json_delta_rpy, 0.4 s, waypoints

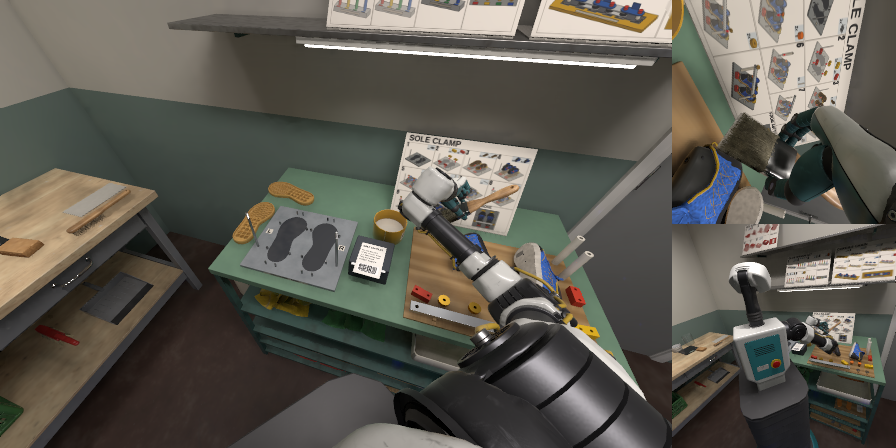R 355 -649 172, -47 -54 -70, 75 -66 0, 45, tips 15 16 124, 24 76 125, 7 76 126, -10 43 56, -22 42 51. Base. Head -30 45. Camera 64 -47 670, 61 -35 -71, -50 -87 0

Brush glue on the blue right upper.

{"arm": {"position": {"x": -8.1, "y": -4.2, "z": -0.8}, "rotation": {"roll": 0.3, "pitch": 0.5, "yaw": -4.0}, "grip": 0.32, "thumb": {"thumb_x": 2.5, "thumb_y": 31.0, "thumb_z": -8.0}, "index": {"index_x": -1.5, "index_y": -15.6, "index_z": -3.0}, "middle": {"middle_x": -1.3, "middle_y": -15.8, "middle_z": -4.3}, "ring": {"ring_x": -0.1, "ring_y": 0.2, "ring_z": -0.2}, "little": {"little_x": 0.4, "little_y": 0.0, "little_z": 0.0}}, "head": {"pan": 0.1, "tilt": 0.0}}
